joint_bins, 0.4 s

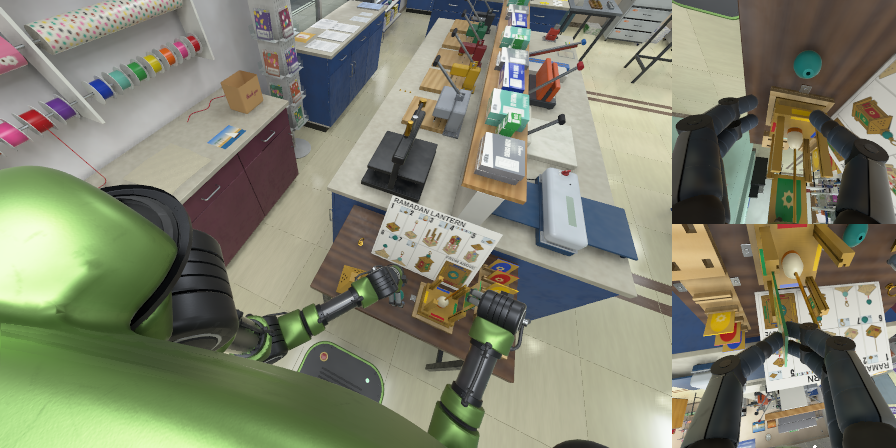R joints 5 -14 127 -29 -82 -91, 471 -283 256, 48 15 -86, -8 99 12, 0, tips 0 -7 144, 12 7 146, -12 6 147. L joints -38 -6 101 -16 -53 -121, 427 -75 141, 3 -41 -91, 99 12 -2, 55, tips 0 37 145, 12 -36 147, -12 -36 146. Torso joints 791. Base. Camera 96 29 984, 50 24 -83, 43 -90 0

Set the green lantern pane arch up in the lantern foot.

128 122 104 125 154 143 0 128 128 128 128 128 128 128 128 128 128 128 128 128 128 128 112 128 128 128 128 128 128 128 128 128 128 128 128 128
